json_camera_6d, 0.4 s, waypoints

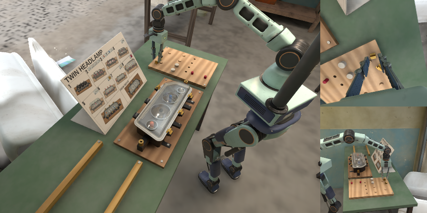R -21 -309 1254, -6 66 75, -80 -48 36, 33. Base. Camera 765, 6 -67 -74
{"arm": {"position": [-0.021, -0.309, 1.254], "rotation": [-0.593, 0.580, -0.559, -0.803, -0.479, 0.355], "gripper": 0.033}, "base": [0.000, 0.000, 0.000]}

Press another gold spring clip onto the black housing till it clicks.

{"arm": {"position": [-0.022, -0.298, 1.264], "rotation": [-0.593, 0.580, -0.558, -0.803, -0.480, 0.355], "gripper": 0.033}, "base": [0.000, 0.000, 0.000]}
